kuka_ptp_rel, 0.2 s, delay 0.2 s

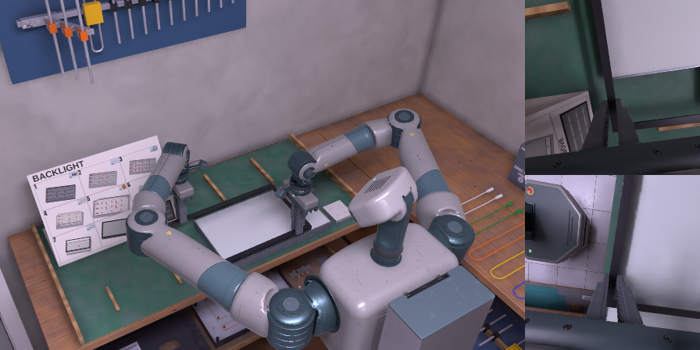R joints 98 29 -100 117 -87 81 -4, 513 -90 83, 0 0 -100, 100 1 0, 14. L joints 92 28 -94 70 -87 87 -48, 743 211 82, 0 0 -100, -100 -1 0, 14. Torso joints 650. Base. Camera -537 704 1393, 65 -41 -64, -51 -86 2

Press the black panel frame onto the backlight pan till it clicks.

R: PTP_REL {A1 -0.16, A2 2.81, A3 -0.52, A4 0.51, A5 -0.56, A6 -0.09, A7 -2.25}
R: GRIP(0.0)
L: PTP_REL {A1 -0.42, A2 -2.19, A3 0.05, A4 -1.28, A5 -0.21, A6 -0.23, A7 0.93}
L: GRIP(0.0)
